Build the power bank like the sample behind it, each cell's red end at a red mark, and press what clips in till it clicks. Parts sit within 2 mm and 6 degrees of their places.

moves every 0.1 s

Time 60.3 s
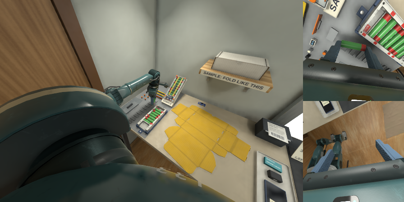C541 R614555202499600500568501427110e589517133 L504630398500600499474499403063e453576343 E547541

L511499489500549500500
L512499489500548500500
L512500488500548500500e501500500
L512500488500548500500
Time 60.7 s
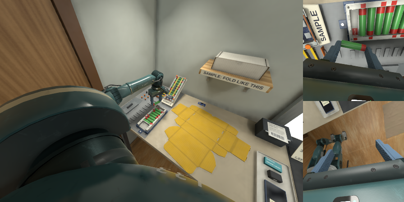C541 R614555202499600500568501426110e589517133 L510629393500600500413500450063e453574344 E547541

L511501488500548500500
L511501489500548500500
L511501489500549500500
L511501489500548500500
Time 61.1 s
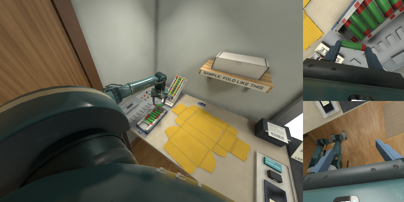C541 R614555202499600500568501426110e589517133 L515630388500600500402500519063e453573344 E547541

L509502491499540500500
L507503493499531500500
L504502496500518500500
hold
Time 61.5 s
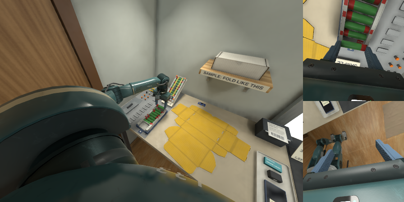C541 R614555202499600500568501426110e589517133 L518631385500600499420501560063e454573345 E547541

hold
hold
L500502500
L500504500
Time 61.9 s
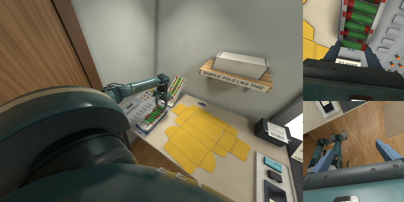C541 R614555202499600500568501426110e589517133 L518631385500600499421501561063e454573345 E547541

L500507500
L500509500
L500509500
L500508500e503506498
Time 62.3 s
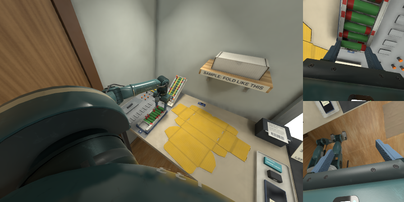C541 R614555202499600500568501426110e589517133 L518635385500600499421501561063e454574344 E547541

hold
hold
hold
L500500500500500500510
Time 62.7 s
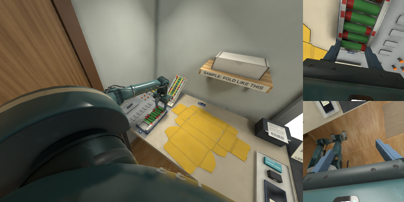C541 R614555202499600500568501426110e589517133 L518635385500600499421501561064e455575344 E547541

L500500500500500500508
hold
hold
L499496499500497500500
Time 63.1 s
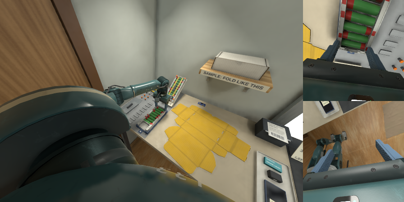C541 R614555202499600500568501426110e589517133 L518635385500600499420501560071e455575344 E547541

L497489498500492500500
L492486495500483500500
L487489491500473500500
L482495489500466500500
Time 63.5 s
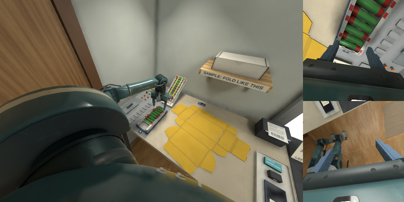C541 R614555202499600500568501426110e589517133 L514630382500600499406501535071e450574344 E547541

L481498488500464500500
L481500488500463500500
L482500487500463500500e479500493
L481500488500463500500e480501492
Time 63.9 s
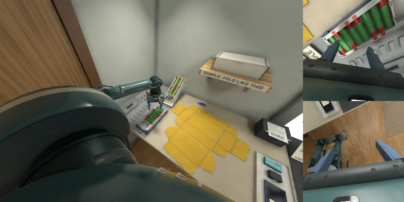C541 R614555202499600500568501426110e589517133 L506630377500600500402500482071e441573341 E547541

L481500487499463500500
L481500488499464500500
L481501488500464500500
L481500488500464500500
